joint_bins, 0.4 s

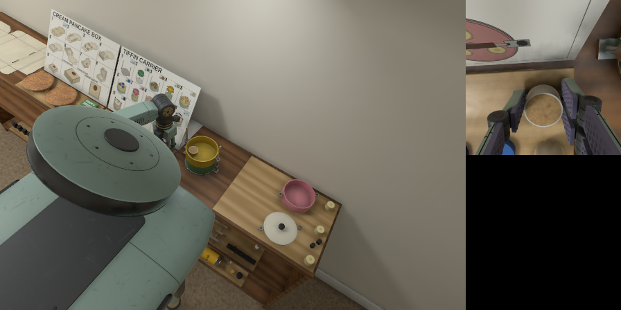R joints -100 99 84 121 79 91 -19, 544 253 35, 0 0 -100, -5 -100 0, 39. Torso joints 552. Base. Camera -34 -275 1037, 57 21 -79, 52 -84 15

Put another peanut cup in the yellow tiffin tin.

128 131 122 127 122 131 128 75 128 128 128 128
